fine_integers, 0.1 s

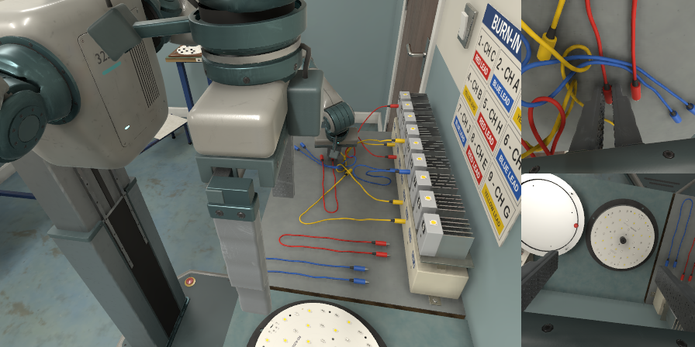R 463 -331 474, 0 0 -100, 0 100 0, 128. L 500 427 16, -6 48 -88, -99 -12 0, 11. Base. Camera 522 -538 720, -22 75 -62, 97 21 -9
46303,-33050,47364,-1,-31389,-24,12800,50003,42715,1650,-20634,18317,5287,1087,0,0,0

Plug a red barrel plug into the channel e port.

46311,-33031,47371,2,-31391,-15,12800,49975,42784,3951,-19547,19279,5020,11,-2,1,1
